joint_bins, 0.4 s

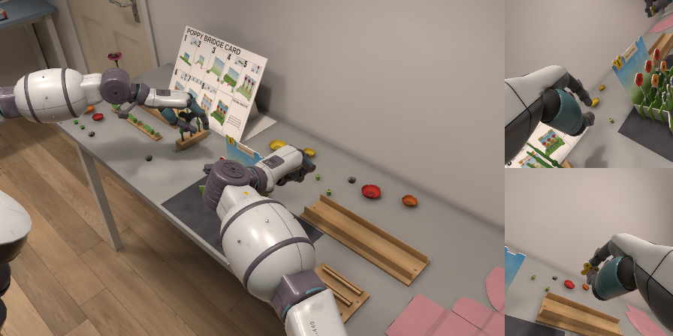R joints 123 27 -84 113 21 -83 82, 816 85 192, 53 7 -84, 84 8 54, 0, tips 28 78 138, 31 94 156, 9 55 93. L joints 94 92 -57 110 95 -32 -4, 721 492 151, 35 -13 -93, -86 34 -38, 0, tips 24 -60 149, 30 -96 155, 8 -54 93. Torso joints 289. Base. Camera 322 -577 922, 37 67 -64, 85 -52 -4

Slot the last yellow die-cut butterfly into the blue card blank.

130 93 124 122 117 100 139 1 128 128 128 128 128 128 128 128 128 128 128 128 128 128 128 128 0 128 128 128 128 128 128 128 128 128 128 128 128 128
